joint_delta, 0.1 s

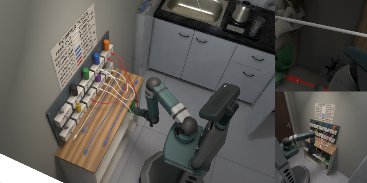R joints 30 74 122 -81 -67, 455 -254 686, 26 -78 -56, 95 30 2, 10, tips 18 30 106, 18 64 108, 7 44 74. Torso joints 625. Base. Camera 115 889 2517, 18 -57 -80, -92 -38 6

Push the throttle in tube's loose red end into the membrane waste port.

R491574429475461501t500501500i500500500m500500500 B500500500
